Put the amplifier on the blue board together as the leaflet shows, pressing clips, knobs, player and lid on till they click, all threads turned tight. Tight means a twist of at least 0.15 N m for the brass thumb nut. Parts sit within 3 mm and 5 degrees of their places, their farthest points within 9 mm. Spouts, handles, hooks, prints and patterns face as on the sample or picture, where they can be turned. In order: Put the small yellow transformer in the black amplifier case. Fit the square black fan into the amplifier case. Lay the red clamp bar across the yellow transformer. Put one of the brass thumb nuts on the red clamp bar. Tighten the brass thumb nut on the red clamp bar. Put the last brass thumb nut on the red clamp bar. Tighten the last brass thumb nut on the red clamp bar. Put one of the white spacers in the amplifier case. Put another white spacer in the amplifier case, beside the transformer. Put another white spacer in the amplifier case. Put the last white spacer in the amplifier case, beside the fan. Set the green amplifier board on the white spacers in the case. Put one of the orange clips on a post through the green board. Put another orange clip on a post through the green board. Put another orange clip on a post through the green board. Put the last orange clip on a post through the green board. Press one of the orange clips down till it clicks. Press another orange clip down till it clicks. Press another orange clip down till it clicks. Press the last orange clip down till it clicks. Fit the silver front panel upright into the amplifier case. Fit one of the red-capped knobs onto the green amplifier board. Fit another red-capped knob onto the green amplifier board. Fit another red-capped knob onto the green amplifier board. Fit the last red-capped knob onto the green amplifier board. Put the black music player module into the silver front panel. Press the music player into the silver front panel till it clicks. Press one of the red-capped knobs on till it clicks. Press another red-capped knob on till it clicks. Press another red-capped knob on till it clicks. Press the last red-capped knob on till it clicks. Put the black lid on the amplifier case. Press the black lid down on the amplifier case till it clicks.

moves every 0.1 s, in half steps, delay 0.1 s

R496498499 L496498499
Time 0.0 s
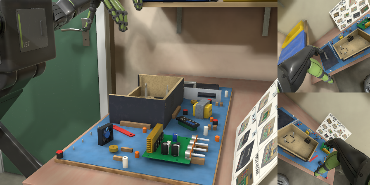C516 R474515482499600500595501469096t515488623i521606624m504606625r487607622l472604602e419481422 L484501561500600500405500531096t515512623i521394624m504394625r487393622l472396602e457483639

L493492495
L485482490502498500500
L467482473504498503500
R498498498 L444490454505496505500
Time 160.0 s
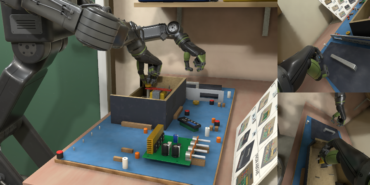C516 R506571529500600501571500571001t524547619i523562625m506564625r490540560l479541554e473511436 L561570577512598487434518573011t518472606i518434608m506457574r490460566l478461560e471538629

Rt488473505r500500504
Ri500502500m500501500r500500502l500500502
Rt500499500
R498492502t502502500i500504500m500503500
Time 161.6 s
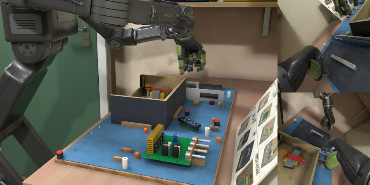C516 R545559520499600500545500589034t514522625i523571626m506571625r490540566l478539559e483503448 L561570576512598487434518573011t518472606i518434608m506457574r490460566l478461560e471538629

R544586488500488498500
R523588491498494498500
R509572493498498498500
R501546496
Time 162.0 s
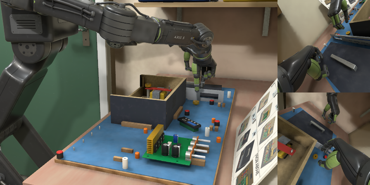C516 R554577518499600500538500593034t514522625i523571626m506571625r490540566l478539559e484513460 L561570577512598487434518573011t518472606i518434608m506457574r490460566l478461560e471538629

R496520497
R498502498
hold
hold
R493502503500498500500
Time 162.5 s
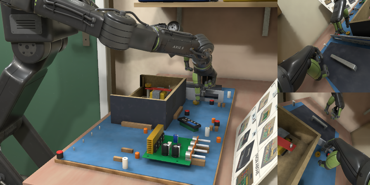C516 R554581518499600500538500593034t514522625i523571626m506571625r490540566l478539559e484515461 L561570577512598487434518573011t518472606i518434608m506457574r490460566l478461560e471538629

R489508507500496500500
R487518508500496500500
R487524506500496500500e500508512
R492520503
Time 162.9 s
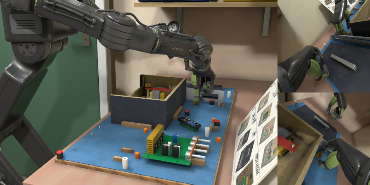C516 R552584520499600500535500594034t514522625i523571626m506571625r490540566l478539559e483516462 L561570577512598487434518573011t518472606i518434608m506457574r490460566l478461560e471538629

R496512499
R496506499
hold
hold
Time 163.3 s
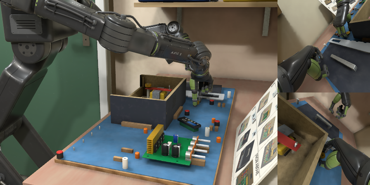C516 R552587520499600500535501594034t514522625i523571626m506571625r490540566l478539559e483517463 L561570576512598487434518573011t518472606i518434608m506457574r490460566l478461560e471538629

Rt501507500i500494500m500495500
hold
Rt500507500i500494500m500495500
Rt500506500i500494500m500495500
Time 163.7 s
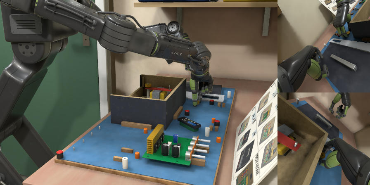C516 R552587520499600500535501594024t515528625i523566626m506567625r490540566l478539559e483517463 L561570576512598487434518573011t518472606i518434608m506457574r490460566l478461560e471538629

Rt500505500i500494500m500495500
Rt500502499i500498499m500494499
Rt500507498i500497499m500498499
Rt501514496i499494498m500496498r500501498l501500498
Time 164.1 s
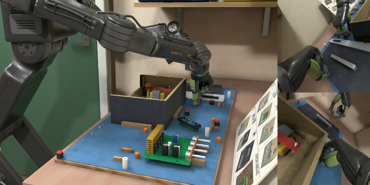C516 R552587520499600500535501594018t515529625i524562626m506563626r490540566l478539559e483517463 L561570577512598487434518573011t518472606i518434608m506457574r490460566l478461560e471538629

Rt502520494i499491498m500494497r500500497
Rt502519494i498491497m499492496r500500497l501500497
Ri498490497m499491496r500500497
Rr500500497l500500498
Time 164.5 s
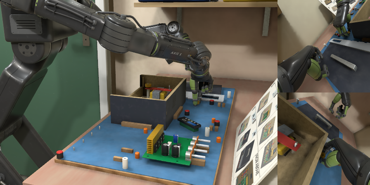C516 R552587520499600500535501594016t515532625i524562626m506563625r490540563l479540557e483517463 L561570577512598487434518573011t518472606i518434608m506457574r490460566l478461560e471538629

Rr500500497l500500498
hold
Rr500500497l500501498
R498494498
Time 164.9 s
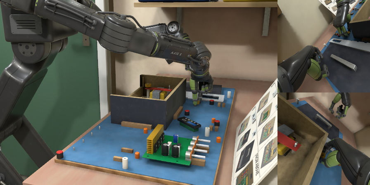C516 R552587520499600500535501594016t515532625i524562626m506563625r491540559l479540554e483517463 L561570577512598487434518573011t518472606i518434608m506457574r490460566l478461560e471538629

R498482498r500501498l500501498
R496466497
R492448499
R488432496r499501499l500501499
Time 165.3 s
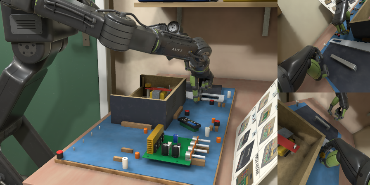C516 R551581520499600500535500594016t515532625i524562626m506563625r491541557l479541552e483514460 L561570577512598487434518573011t518472606i518434608m506457574r490460566l478461560e471538629

R482418497
R474412496e500452458
R462420497m500492497r500502499
R450434497
